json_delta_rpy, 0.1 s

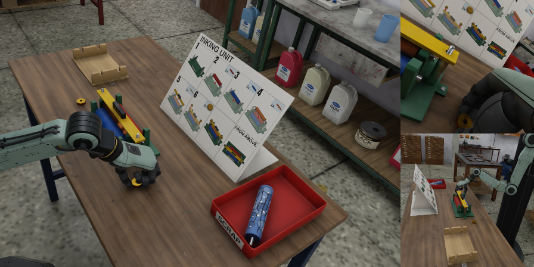R 246 -461 20, 0 0 -100, 52 -85 0, 23, tips 20 33 149, 31 75 151, 8 76 150, -13 48 80. Camera -377 -648 776, 75 4 -66, 16 -98 12

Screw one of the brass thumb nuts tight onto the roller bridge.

{"arm": {"grip": 0.05, "thumb": {"thumb_x": 1.9, "thumb_y": 11.3, "thumb_z": -5.5}, "index": {"index_x": -1.1, "index_y": -4.7, "index_z": -2.1}, "middle": {"middle_x": 0.0, "middle_y": -4.8, "middle_z": -2.1}, "ring": {"ring_x": 0.0, "ring_y": -1.0, "ring_z": -1.0}}}
